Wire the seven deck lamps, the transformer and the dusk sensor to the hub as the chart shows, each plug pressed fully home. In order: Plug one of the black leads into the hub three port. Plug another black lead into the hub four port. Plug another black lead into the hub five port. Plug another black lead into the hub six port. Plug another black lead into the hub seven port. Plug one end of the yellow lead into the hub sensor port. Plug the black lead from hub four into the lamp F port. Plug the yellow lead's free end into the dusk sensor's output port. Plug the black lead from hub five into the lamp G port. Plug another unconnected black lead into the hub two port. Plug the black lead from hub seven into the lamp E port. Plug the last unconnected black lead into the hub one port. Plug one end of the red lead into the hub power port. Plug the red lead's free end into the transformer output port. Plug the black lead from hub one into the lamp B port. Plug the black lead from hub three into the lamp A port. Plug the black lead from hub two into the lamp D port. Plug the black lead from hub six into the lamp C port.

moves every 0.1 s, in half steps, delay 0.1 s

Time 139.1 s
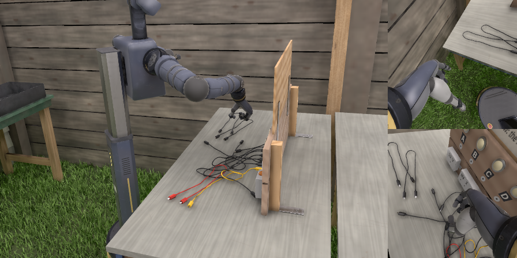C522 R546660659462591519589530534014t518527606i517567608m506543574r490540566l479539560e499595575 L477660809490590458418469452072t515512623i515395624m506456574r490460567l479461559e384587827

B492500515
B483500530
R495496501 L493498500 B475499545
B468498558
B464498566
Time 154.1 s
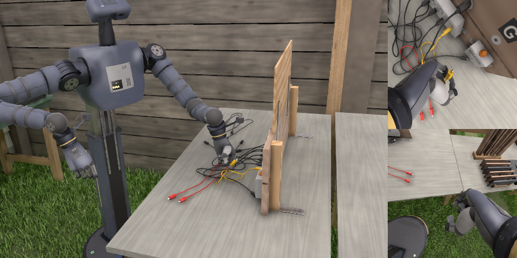C522 R401660543507591542559530425014t518527606i517567608m506543574r490540566l479539560e307595562 L529678567497570429457435438000t518461605i520449607m507454560r490456554l477457549e498644660

L473510486517514487500t501497498i501503498m500501506r500502505l501502504
L467520481523520481500t502488493i503510493r500501503l501501503
L467528478526522476500t503482487i504516487m500500501r500500501l501500501
L470538475526524471500t502484489i503514490m500500497r500499497l500499498
L475542476524526468500t502489493i503510494r500499497
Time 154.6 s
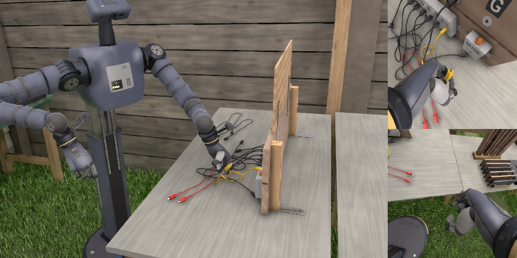C522 R401660543507591542559530425014t518527606i517567608m506543574r490540566l479539560e307595562 L522683564499582442440453435000t518460604i520450605m507456567r490458560l479460554e495641653

L478546478522524467500t501493496i501506497
L483550481519524467500t500498498i501501499m500500497r500499498l500499498
L485552482515524467500t500502500i500498501r500499498e478490471
L489550487512520472500i500497501m500499500r500500499l501500500e480488474
L493546491508514479500m500500503r500501502l501501502e478492478
